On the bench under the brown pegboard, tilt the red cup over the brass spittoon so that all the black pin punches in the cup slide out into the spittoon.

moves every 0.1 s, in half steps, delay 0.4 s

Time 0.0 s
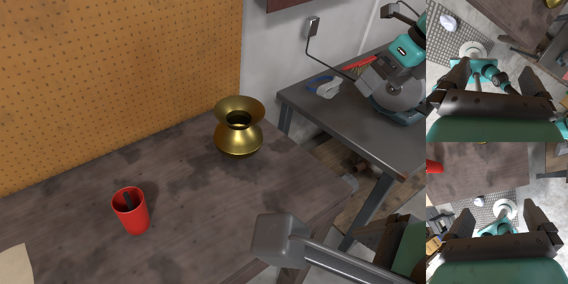C544 R578581375469593521585517550094 L526565269488591539555473579094

hold
R487504497493506505500
R466510494481514510500
R443520490468526515500
R422530486455536519500
R411534484446542520500
R410536485444546515500
R415536485444546513500
R415538485441546510500
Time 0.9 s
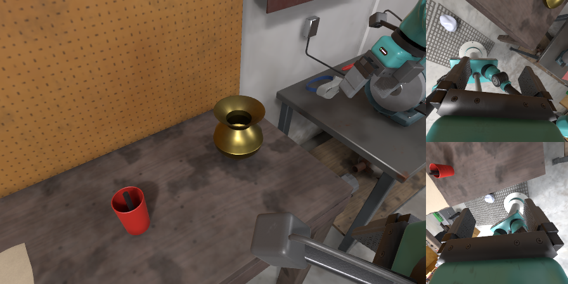C544 R567585373461592506589536528094 L526565269488591539555473579094

R422538486442544506500
R422538486442544503500
R424538487442544500500
R427538490442542497500
R427540490440542496500
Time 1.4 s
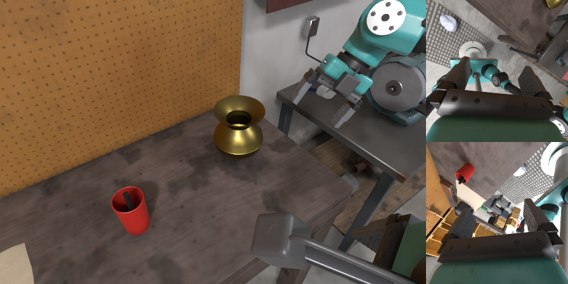C544 R543596369448582477584543466094 L526566269488591539555473579094

R428540488440542493500
R433540489440540490500
R434540491440538490500
R433542492440538487500
R436542492439538485500
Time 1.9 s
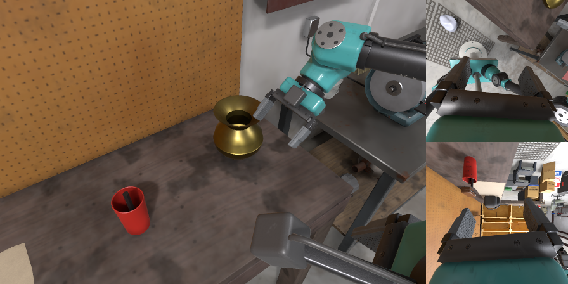C544 R522606365437565458560506420094 L526565269488591539555473579094

R437542493439536485500
R438542492439536485500
R438542492438534483500
R440544493436534482500
R441546494438532480500
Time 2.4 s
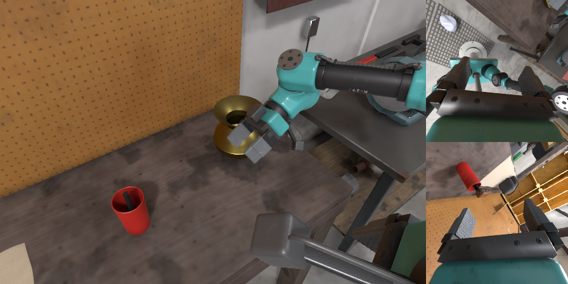C544 R504618363427547449526451417094 L526565269488591539555473579094

R441546494438532480500
R443546496436532482500
R446544495436532482500
R444546497436530479500
R446548495438528480500
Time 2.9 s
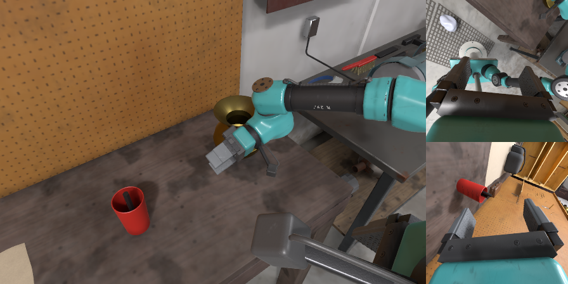C544 R487630361418530451492410458094 L526566269488591539555473579094

R447550497436528482500
R447550497435528481500
R447550497435528481500
R450550497435528481500
R452550498435528484500
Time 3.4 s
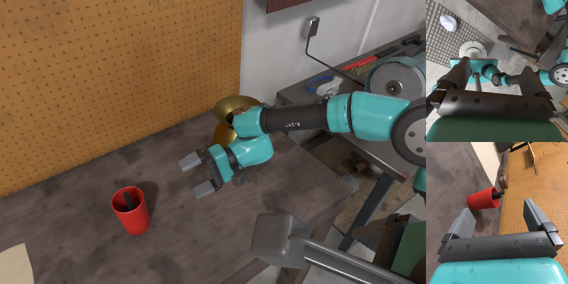C544 R472643360410519460471407522094 L526565269488591539555473579094

R452552498435528484500
R454552498435528484500
R454554498435528484500
R459550499441524486500
R467540498454520489500
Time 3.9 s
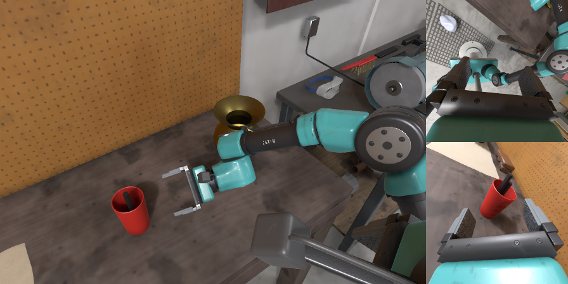C544 R458657359404514475471445579094 L526565269488591539555473579094

R477528499467516493500
R486520498476510495500
R493512499487506497500
R497504500496502499500
hold
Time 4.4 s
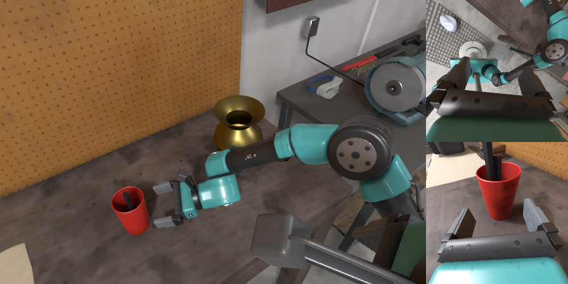C544 R448669359402517487486494599094 L526566269488591539555473579094

hold
R497502500
R486514501
R469524502
R452526501
R442520497
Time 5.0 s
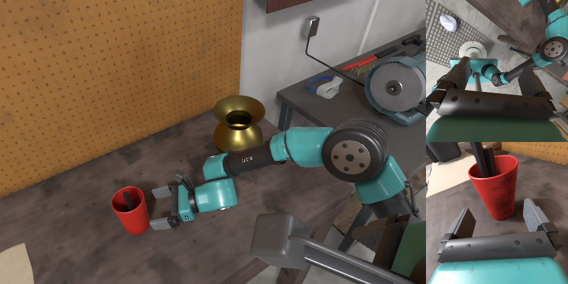C544 R447670359402517488488500599094 L526566269488591539555473579094

R444514494
R453506494
R466502497
R479500497
R490500499
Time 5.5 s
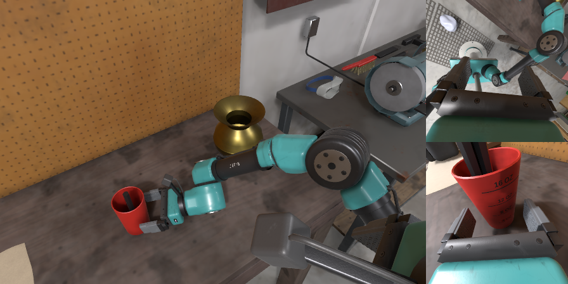C544 R436676359402517488488500599094 L526565269488591539555473579094

R497498500
hold
R500500500500500500460
R500500500500500500460
R500500500500500500460
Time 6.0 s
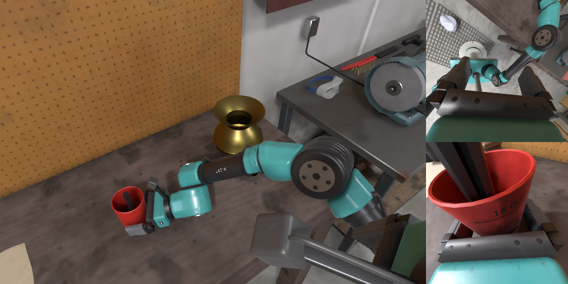C544 R429676358402517488488500599094 L526566269488591539555473579094

R500500500500500500460
R500500500500500500490
R500500500500500500490
R500500500500500500490
hold
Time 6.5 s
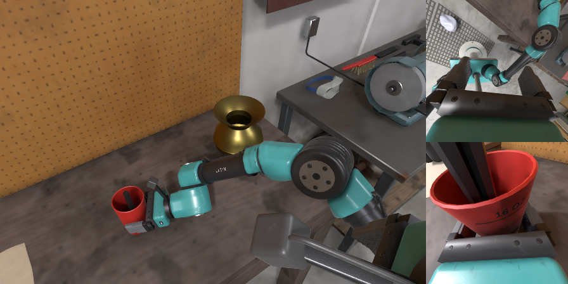C544 R429676358402517488488500599081 L526566269488591539555473579094

hold
hold
hold
R502484501
R505468504498502499500
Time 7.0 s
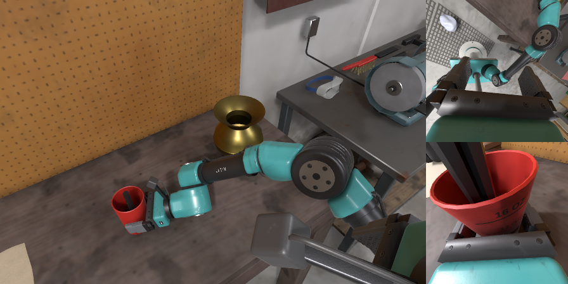C544 R429676358402517488488500599081 L526566269488591539555473579094

R512450510493506499500
R520442517485510503500
R526432525476514503500
R534432532472518502500
R539436534470518504500
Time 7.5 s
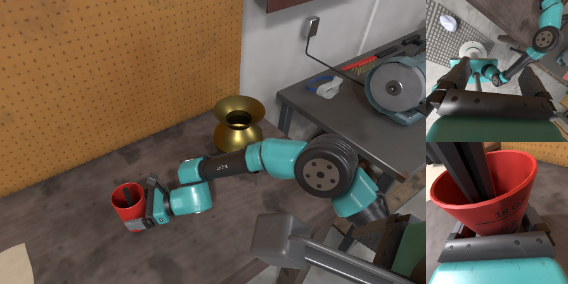C544 R430670359402518490490502599081 L526566269488591539555473579094

R541438538469518505500
R543440539469518505500
R547444541469518505500
R550448543469518508500
R551448544469518508500
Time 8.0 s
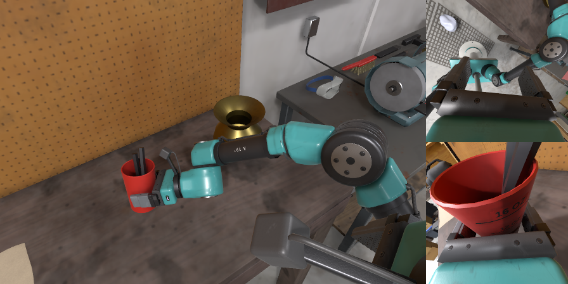C544 R440652367401513501505528596081 L526566269488591539555473579094

R552450547471518509500
R552454547471518509500
R555456547470518511500
R556458548470516511500
R559460551471516512500
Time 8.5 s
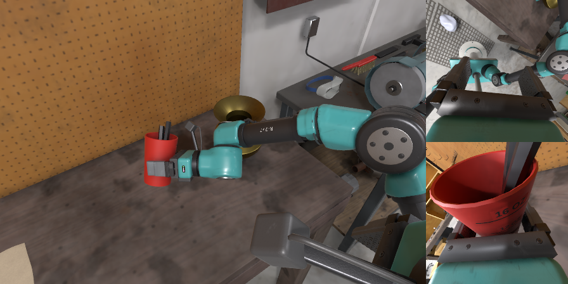C544 R453638379402509515518556581081 L526566269488591539555473579094

R559462551473516513500
R561466552471516515500
R561470552471516515500
R562472554471516515500
R561478552474516515500
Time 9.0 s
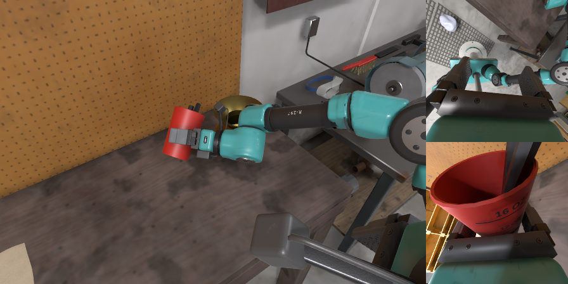C544 R469627393404505528521579558081 L526566269488591539555473579094

R551484544478514513500
R539488534484510510500
R521492518492504506500
hold
hold
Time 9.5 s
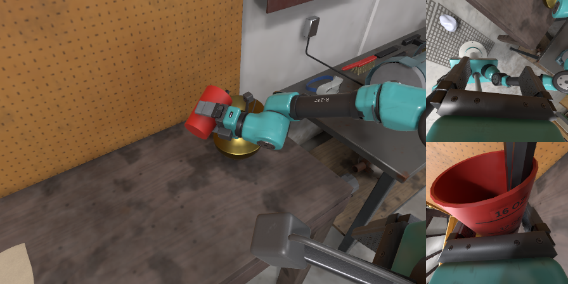C544 R485621407409501541515593532081 L526566269488591539555473579094

hold
R500500500492500503500
R501500498481500510500
R501498498474500512500
R502496501470500514500
R502496501468500515500
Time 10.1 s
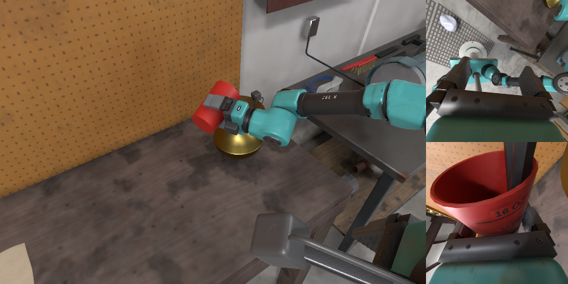C544 R488620409410500543513595528081 L526566269488591539555473579094

R502494501470502514500
R502492501473502513500
R502490504475500513500
R502490504477500512500
R502490504479500509500
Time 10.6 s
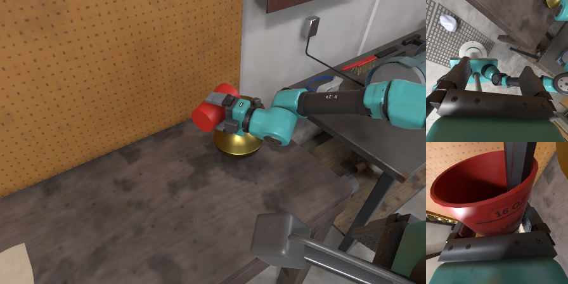C544 R488620409410500543500600500081 L526566269488591539555473579094

R502490504482500508500
R503490505484500510500
R505490507484500510500
R505492510483500507500
R505490510483500507500
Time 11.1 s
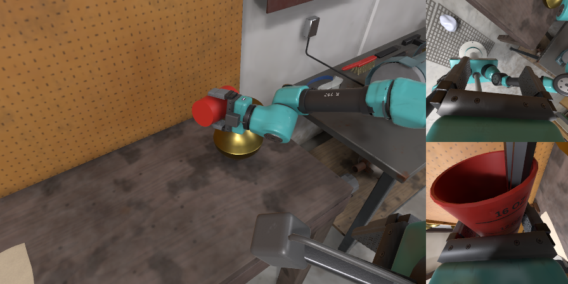C544 R489617410410500543490597478081 L526566269488591539555473579094

R505492510482500508500
R505494510482500508500
R505494510482500508500
R505494510483500507500
R505494510486500507500
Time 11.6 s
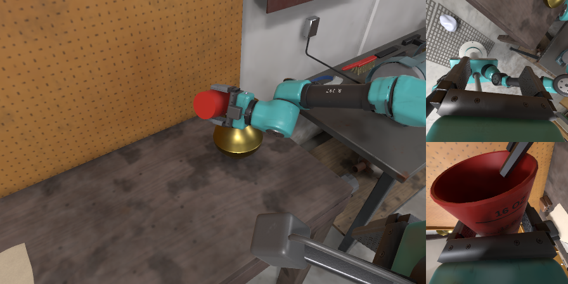C544 R490615412410500543482591462081 L526566269488591539555473579094

hold
hold
hold
hold
hold
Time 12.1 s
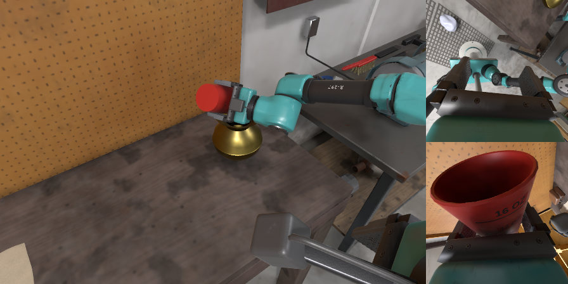C544 R491613415410500543476583449081 L526566269488591539555473579094

R500500500519500490500
R500500500541500480500
R500498500556500475500
R500500500566500470500
R500500500570500465500
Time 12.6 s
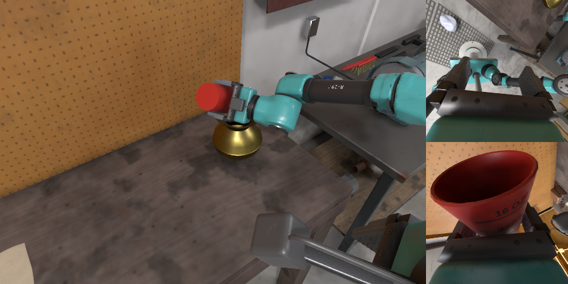C544 R491613415410500543478586454081 L526566269488591539555473579094

R500500500573500465500
R500500500571500466500
R497502497567498468500
R477504480548494475500
R456512462529490485500
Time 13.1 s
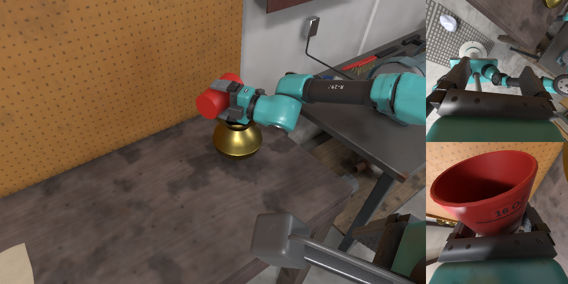C544 R491613415410500543506599513081 L526565269488591539555473579094

R439522445523486486500
R429530436526484485500
R426534433527482484500
R427540434529482485500
R429544436530482486500
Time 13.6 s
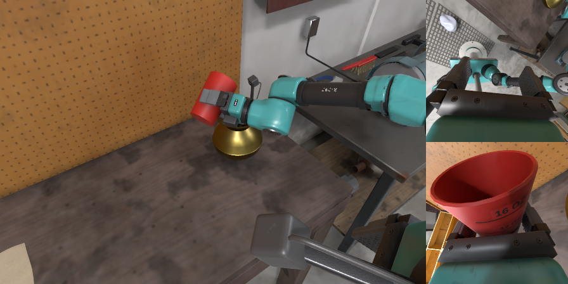C544 R483616407407502537523581554081 L526566269488591539555473579094

R432548438529480488500
R434550438529480488500
R438554441528482489500
R439558442529480491500
R439562445529480491500
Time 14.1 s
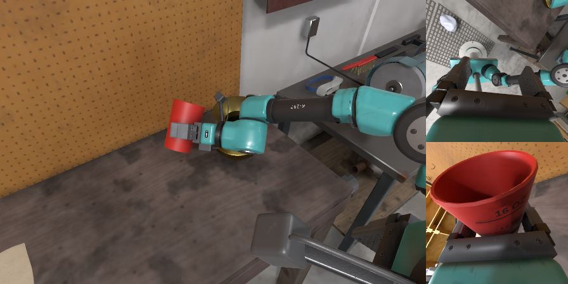C544 R463627389403507522521559578081 L526565269488591539555473579094

R441564446531480492500
R442568448529480494500
R448570450529480494500
R451572453531480495500
R453576457530480496500
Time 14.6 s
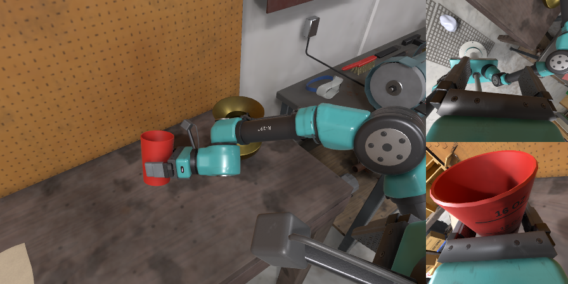C544 R446643374401512506510533594081 L526565269488591539555473579094

R457580458530480496500
R469570468521486497500
R480560480511492499500
R488546490
R494536495500498500500
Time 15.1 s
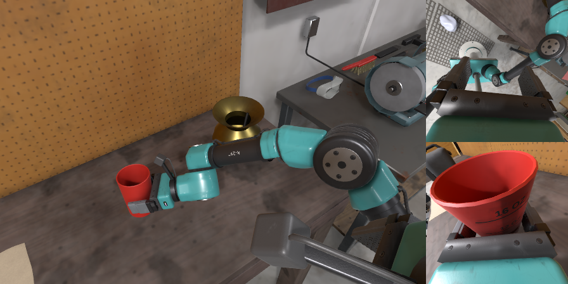C544 R432664361402516492492505600081 L526566269488591539555473579094

R498520499
R498514499
hold
hold
R500502500498500499513
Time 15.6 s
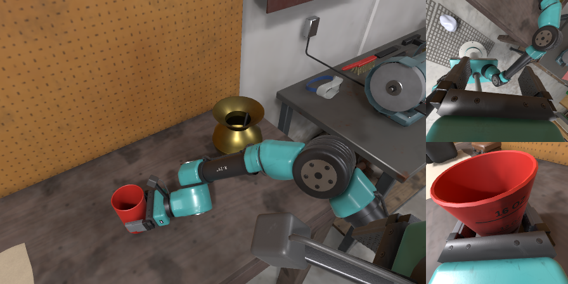C544 R429676358402517488488500599081 L526566269488591539555473579094

hold
hold
R500500500
R503500500
R520498501
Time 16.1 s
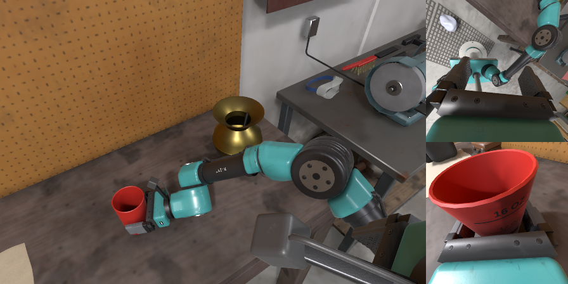C544 R429676358402517488488500599094 L526566269488591539555473579094

R543494505
R566490509
R583484511501500498500
R589474510502500489500
R586464508503500479500
R577452509504500474500
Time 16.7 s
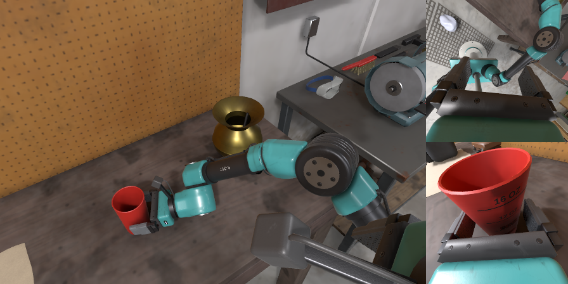C544 R435676358402517488488500599094 L526566269488591539555473579094

R570444508502500473500
R550450506503500479500
R530458505502500486500
R513476503
R504492501
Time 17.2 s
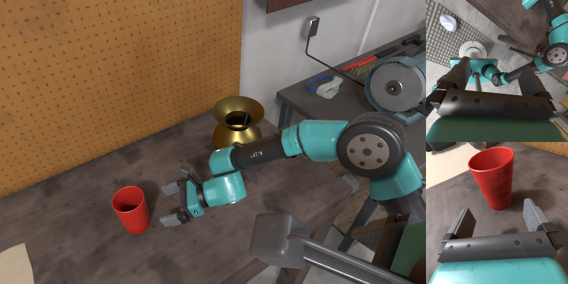C544 R458666361406532489489500599094 L526566269488591539555473579094

R500500500501500498500
hold
hold
hold
hold
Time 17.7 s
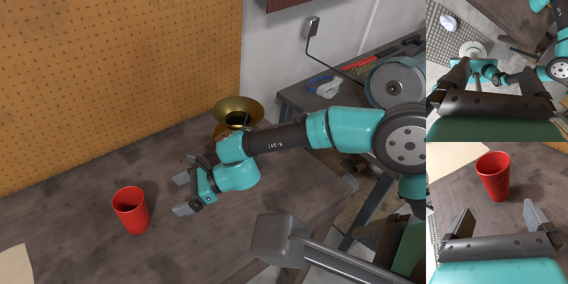C544 R464659362409540489488500599094 L526565269488591539555473579094

hold
hold
hold
hold
hold
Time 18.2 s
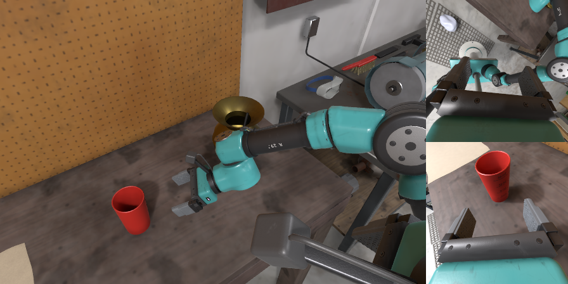C544 R464659362409541490488500599094 L526566269488591539555473579094

hold
hold
hold
hold
hold
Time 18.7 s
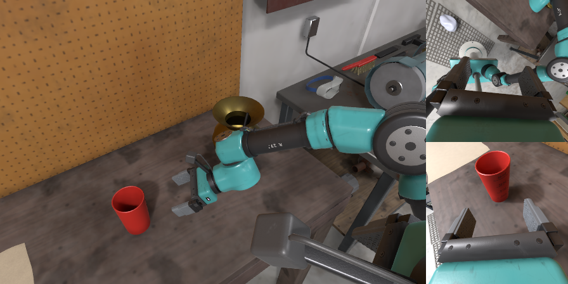C544 R464659362409541490488500599094 L526566269488591539555473579094

done
